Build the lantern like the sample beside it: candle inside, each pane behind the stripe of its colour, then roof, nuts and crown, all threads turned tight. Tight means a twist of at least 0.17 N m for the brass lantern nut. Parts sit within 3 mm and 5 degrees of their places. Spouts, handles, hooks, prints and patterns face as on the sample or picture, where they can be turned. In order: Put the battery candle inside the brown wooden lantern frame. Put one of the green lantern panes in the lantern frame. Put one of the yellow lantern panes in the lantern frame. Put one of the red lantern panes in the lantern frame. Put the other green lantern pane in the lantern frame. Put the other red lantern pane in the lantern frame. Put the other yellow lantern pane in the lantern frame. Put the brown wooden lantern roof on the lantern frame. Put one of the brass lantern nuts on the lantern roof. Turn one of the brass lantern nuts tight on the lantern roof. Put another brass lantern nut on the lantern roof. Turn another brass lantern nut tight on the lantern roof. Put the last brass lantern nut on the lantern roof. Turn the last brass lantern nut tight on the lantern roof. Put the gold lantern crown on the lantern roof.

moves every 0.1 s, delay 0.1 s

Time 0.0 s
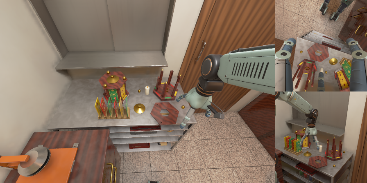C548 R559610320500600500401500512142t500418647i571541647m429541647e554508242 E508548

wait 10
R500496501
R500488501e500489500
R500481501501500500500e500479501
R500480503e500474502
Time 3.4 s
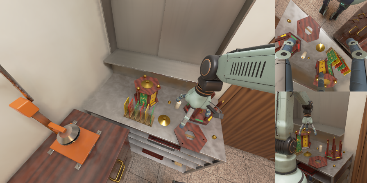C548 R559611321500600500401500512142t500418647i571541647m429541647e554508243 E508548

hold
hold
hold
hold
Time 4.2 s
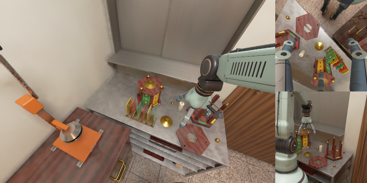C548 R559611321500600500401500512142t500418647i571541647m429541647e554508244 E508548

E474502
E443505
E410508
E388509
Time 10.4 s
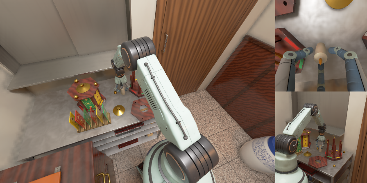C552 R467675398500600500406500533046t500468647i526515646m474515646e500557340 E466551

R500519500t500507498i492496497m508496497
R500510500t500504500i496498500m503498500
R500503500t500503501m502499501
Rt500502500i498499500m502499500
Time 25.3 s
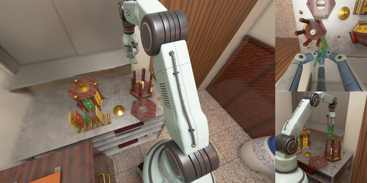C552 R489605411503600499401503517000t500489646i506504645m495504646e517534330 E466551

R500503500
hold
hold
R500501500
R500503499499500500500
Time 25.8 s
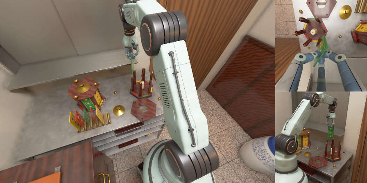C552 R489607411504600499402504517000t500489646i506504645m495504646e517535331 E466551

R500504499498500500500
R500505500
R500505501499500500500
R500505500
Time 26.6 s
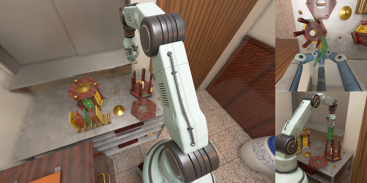C552 R489611411504600497402504517000t500489646i506504645m495504646e516536332 E466551

R499504500
hold
hold
hold
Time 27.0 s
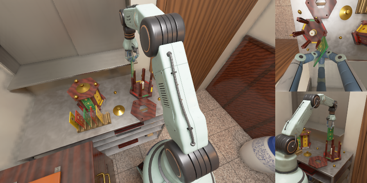C552 R489612411504600497402504517000t500489646i506504645m495504646e516536332 E466551

R501508500
R500517500
R500527500
R500533500
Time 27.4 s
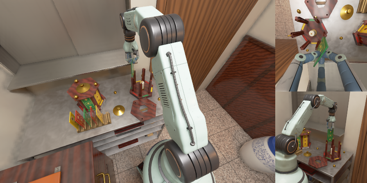C552 R489617411504600497402504517000t500489646i506504645m495504646e516537333 E466551

R500536500
R500538500
R500537500
R500535500
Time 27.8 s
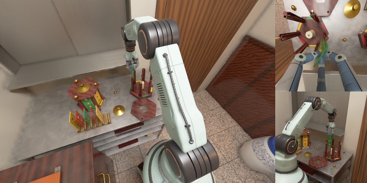C552 R489633411504600497402504517000t500489646i506504645m495504646e515541336 E466551

R500531499
R500523500
R500516500
R500511500
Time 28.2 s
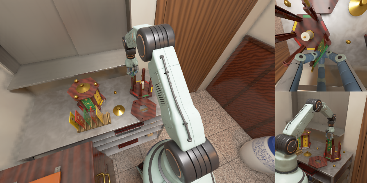C552 R489646411504600497402504517000t500489646i506504645m495504646e514545339 E466551

R500506500t500509495i491494494m509493493
Rt500501498i500500499m499499498
Rt500495500i507503502m492504501
Rt500494500i508504502m491504501
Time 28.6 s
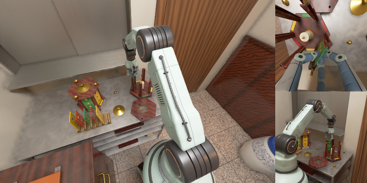C552 R489648411504600497402504517003t500488646i507505645m494505645e513546340 E466551

Rt500495501m491504502
Rt500498501m496502501
R500499500i501500500m499500500
Rt500501500
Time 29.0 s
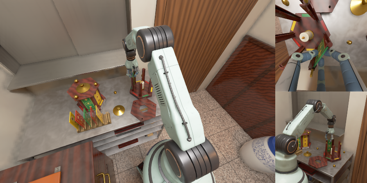C552 R489648411504600497402504517018t500483647i514509647m485509647e513547340 E466551

hold
hold
R500491500
R500480500
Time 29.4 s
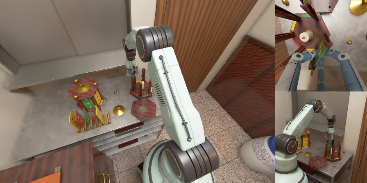C552 R489647411504600497402504517017t500484647i514508647m485508646e513546340 E466551

R500466500
R500456500
R500451499
R498450496
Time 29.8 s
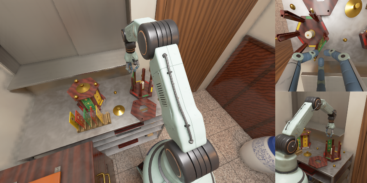C552 R489631411504600497402504517017t500484647i514508647m485508646e515541336 E466551

R492452488499498500500
R485460479499496500500
R478477470500494500500
R473495463500493501500t500499500
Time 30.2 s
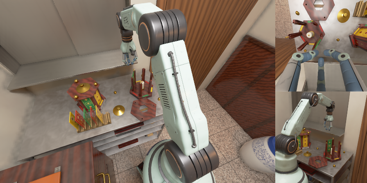C552 R484613405504600497401504513017t500484647i514508647m485508646e515534329 E466551

R471508460500493501500
R471515459500493501500
R471518460500493501500
R471519461500493501500i501501500m499500500
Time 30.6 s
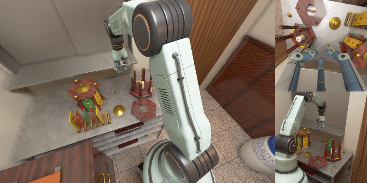C552 R472617387503600498400503502018t500483647i514508647m485508646e512526318 E466551

R472519461500493501500
R472519461500493501500
R472518461500493501500
R472518461499493501500t500499500m500501500
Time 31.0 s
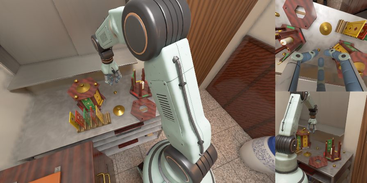C552 R459625370502600499400502492019t500483647i515509647m485508646e508523311 E466551

R472518460499493501500
R472518461500493501500
R472518462500493501500
R472518462500493501500i501500500m499500500
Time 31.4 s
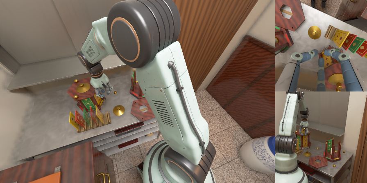C552 R447633352501600500402501481020t500482647i515509647m485509646e503523306 E466551

R472519461500493501500
R475518464500493501500
R483516475500495501500
R490514487
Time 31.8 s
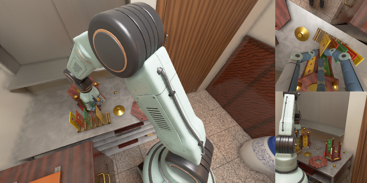C552 R436641336500600500404501471021t500482647i516509647m484509647e496525301 E466551

R496509495
hold
hold
hold
hold
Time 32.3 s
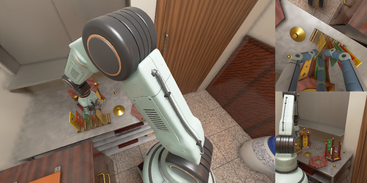C552 R434644334500600500405500470021t500482647i516509647m484509647e493526301 E466551

R500508501500499500500
R500515501500498500500t500506500i496498500m504498500
R500518501
R500515501t500506500i495498500m504498500
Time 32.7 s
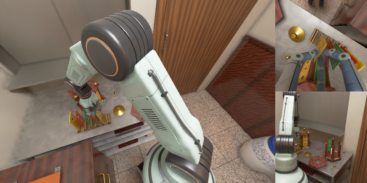C552 R434647334500600500405500469019t500483647i515509647m485509647e492528302 E466551

R500509500t500506500i495497500m504497500
Rt500506500i495497500m504497500
Rt500500499i495497500m501500500
Ri494496499m500500499
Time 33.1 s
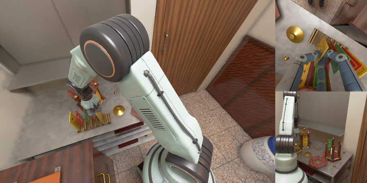C552 R434651334500600500405500468008t500490648i510507648m489507647e490529303 E466551

Rt500500499i494495499
Rt500509497i493495495m508495496
R500498500t500515494i488492491m514491493
R500489500t500518491i485489487m517490489
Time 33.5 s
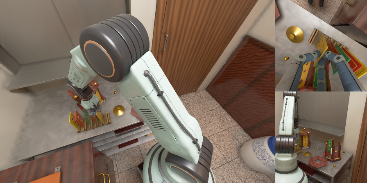C552 R434651334500600500405500468003t500490647i506505647m492506646e490529303 E466551

R501478501i484488487
R504465503500501500500m514489490
R508457506i485489489
R517457512500502500500i485489488m514490490
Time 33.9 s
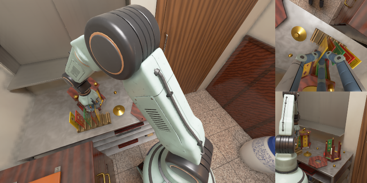C552 R436640335500600500405500469001t500491647i505505646m494505645e494525301 E466551

R525463519500504499500
R533470526500505499500
R537477529500506499500
R539481530500506499500
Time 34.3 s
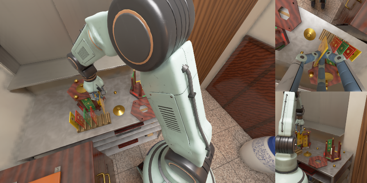C552 R447625345500600500403500475001t500491647i505505646m494505645e505519298 E466551

R540482530500506499500
R539483530500506499500
R539483530500506499500
R539484530500506499500
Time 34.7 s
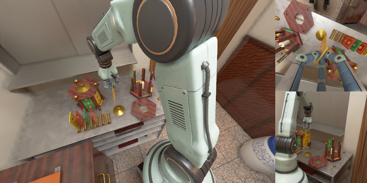C552 R464617358501600500401501484001t500491647i505505646m494505645e514515299 E466551

R539483530500506499500
R539482530500507498500
R539483529501506498500
R539484530501506499500
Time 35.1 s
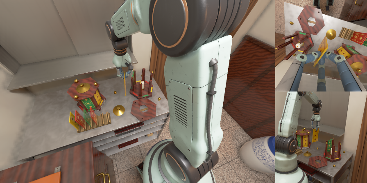C552 R481609371502600499400502494001t500491647i505505646m494505645e520515301 E466551

R539483531500506499500
R539483530500506499500
R539483530501506499500
R539483530501506499500
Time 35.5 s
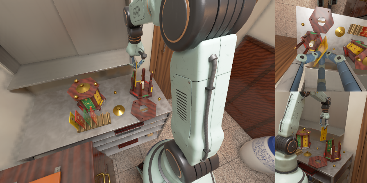C552 R497603383502600499400502501001t500491647i505505646m494505645e525515305 E466551

R539484530500506499500
R539485530500506499500
R538489529500506499500
R531500523501505499500
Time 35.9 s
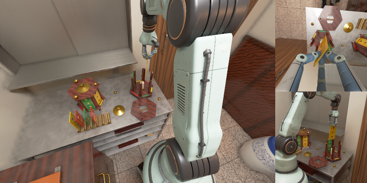C552 R516595398503600499401503512001t500491647i505505646m494505645e529518313 E466551

R522511517501504499500
R513518511
R506523506500501499500
R503522502
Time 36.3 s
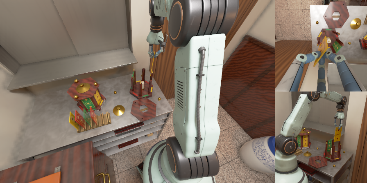C552 R524599404503600499401504516001t500491647i505505646m494505645e532522320 E466551

R501519500
R500510500
R500504500
hold
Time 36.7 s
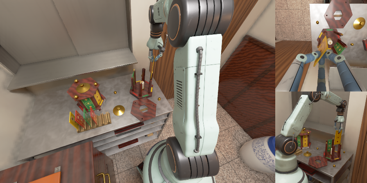C552 R525607405504600499402504517001t500491647i505505646m494505645e532523322 E466551

hold
hold
R500500499501500499500
R500502498502500498500
R500504498
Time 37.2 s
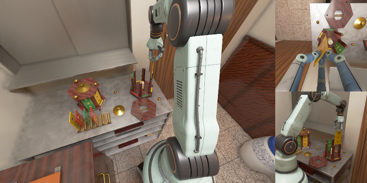C552 R525607405505600500402505517001t500491647i505505646m494505645e532523321 E466551

R500506499501500499500
R500506500
R500505500500500499500
R500505500
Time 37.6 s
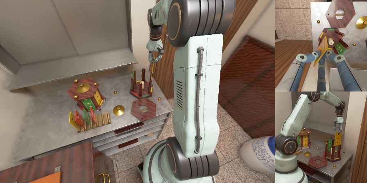C552 R525610404507600501402506517001t500491647i505505646m494505645e531523320 E466551

R500505500
R500504500
hold
hold
